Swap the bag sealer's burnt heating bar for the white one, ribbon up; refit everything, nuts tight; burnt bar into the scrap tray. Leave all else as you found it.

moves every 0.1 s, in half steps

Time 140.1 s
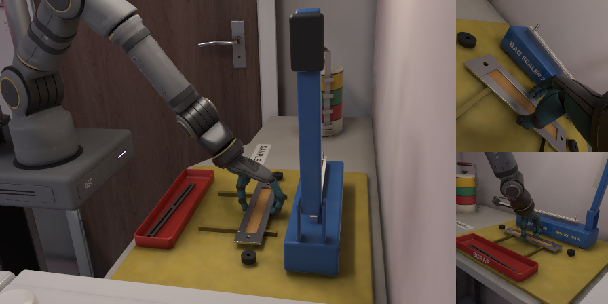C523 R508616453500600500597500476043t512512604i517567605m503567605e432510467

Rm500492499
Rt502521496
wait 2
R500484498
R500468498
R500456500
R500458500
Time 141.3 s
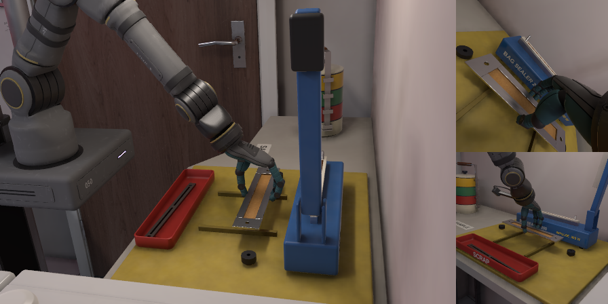C523 R508608453500600500597500476043t513512604i517567605m503567605e429505473

hold
hold
R500486498
R500470498
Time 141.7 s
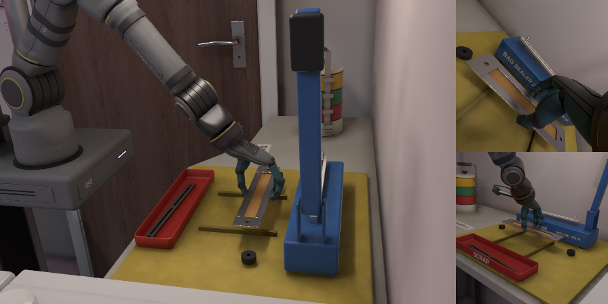C523 R508607453500600500597500476043t513512604i517567605m503567605e429505474

R504446497
R508428497
R521410495
R539402492
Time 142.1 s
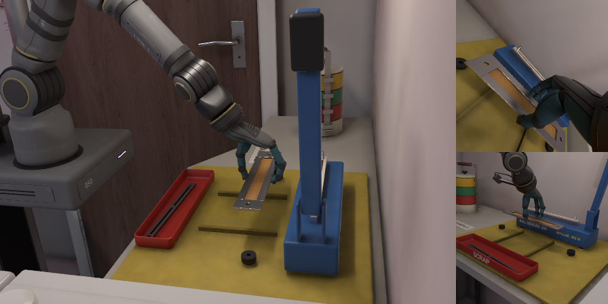C523 R509596453500600500597500476043t513512604i517567605m503567605e426502481

R566416484e524510535
R592438478498498500500
R609462473
R613480473t500522496i500486498
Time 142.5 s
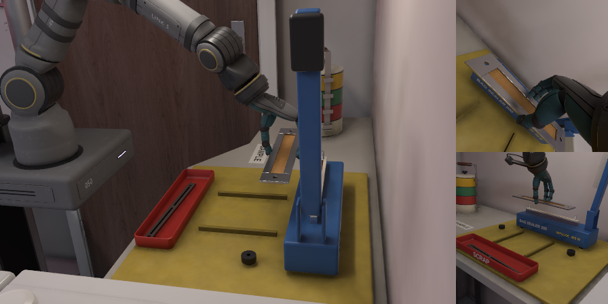C523 R523584449499600500597500476043t513512604i517567605m503567605e433505485

R590506478
R562528484
R531532491
R514524496
